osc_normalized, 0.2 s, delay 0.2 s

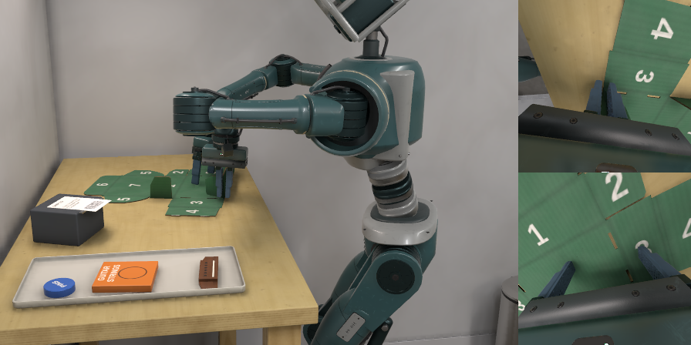R 499 -91 16, 15 0 -99, 0 -100 0, 109. L 375 76 24, 4 3 -100, 98 18 5, 11. Base. Camera -158 1500 512, 28 -92 -27, -96 -29 0

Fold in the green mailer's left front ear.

[0.005, -0.020, 0.097, 0.000, 0.000, 0.000, -1.00, 0.003, 0.002, 0.175, -0.007, 0.002, 0.007, 0.34, 0.000, 0.000, 0.000]
